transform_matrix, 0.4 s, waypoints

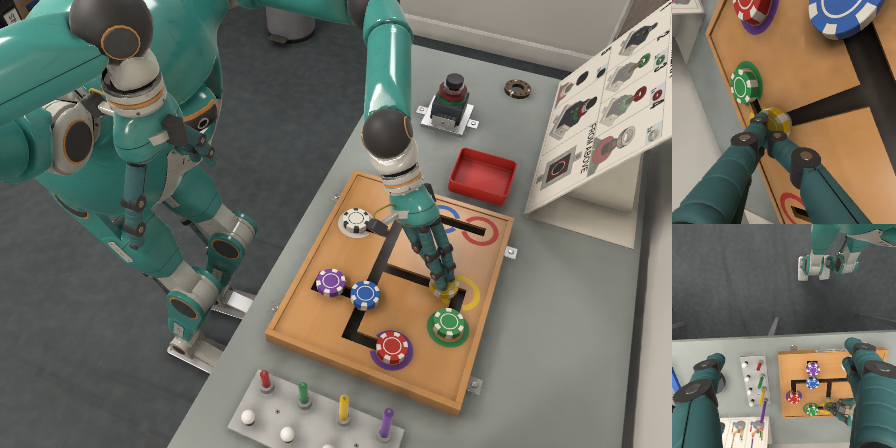R 324 -296 243, 0 0 -100, 0 100 0, 126, tips 0 -75 146, 12 74 147, -12 74 147. L 646 -124 23, 50 -29 -82, -70 41 -58, 0, tips 0 -22 140, 12 -26 158, -12 -20 156. Camera 689 -643 764, -23 57 -79, 92 38 0
right matrix: -1.000 0.001 0.002 0.324 0.001 1.000 0.000 -0.296 -0.002 0.000 -1.000 0.243; gripper: 0.126; thumb: 0.000 -0.075 0.146; index: 0.012 0.074 0.147; middle: -0.012 0.074 0.147
left matrix: -0.505 -0.703 0.500 0.646 -0.863 0.414 -0.290 -0.124 -0.004 -0.578 -0.816 0.023; gripper: 0.000; thumb: 0.000 -0.022 0.140; index: 0.012 -0.026 0.158; middle: -0.012 -0.020 0.156

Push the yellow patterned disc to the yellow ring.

right matrix: -1.000 0.001 0.001 0.325 0.001 1.000 0.000 -0.296 -0.001 0.000 -1.000 0.243
left matrix: -0.504 -0.705 0.498 0.673 -0.863 0.415 -0.287 -0.124 -0.004 -0.575 -0.818 0.019; thumb: 0.000 -0.031 0.134; index: 0.012 -0.022 0.156; middle: -0.012 -0.005 0.155
